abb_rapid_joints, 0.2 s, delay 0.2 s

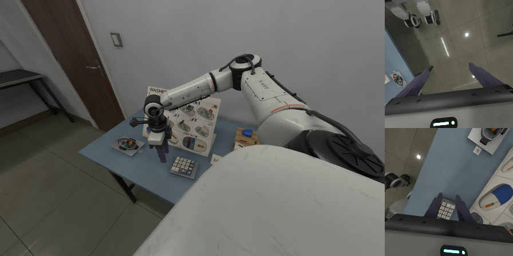R joints 103 54 -118 105 -87 71 15, 449 -284 77, 0 0 -100, 55 -83 0, 42. L joints 135 33 -120 58 -58 107 -161, 520 318 420, 0 0 -100, 0 100 0, 128. Torso joints 372. Base. Head -52 40. Camera 123 -67 551, 47 -61 -64, -79 -61 0
T_ROB_R: MoveAbsJ [102.7,54.4,-117.8,104.7,-87.1,71.2,14.7], vmax, fine, tool0;
T_ROB_R: g_MoveTo 42.1;
T_ROB_L: MoveAbsJ [135.0,33.2,-120.3,57.7,-57.5,107.3,-160.5], vmax, fine, tool0;
T_ROB_L: g_MoveTo 128.0;
Set_torso [372.4];
Set_base [0.0,0.0,0.0];
Set_head [-52.4,39.9];

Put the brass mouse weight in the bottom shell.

T_ROB_R: MoveAbsJ [102.8,54.5,-117.8,104.9,-87.2,71.3,14.7], vmax, fine, tool0;
T_ROB_L: MoveAbsJ [134.9,33.1,-120.2,57.5,-57.6,107.3,-160.6], vmax, fine, tool0;
Set_base [-56.7,6.0,-12.7];
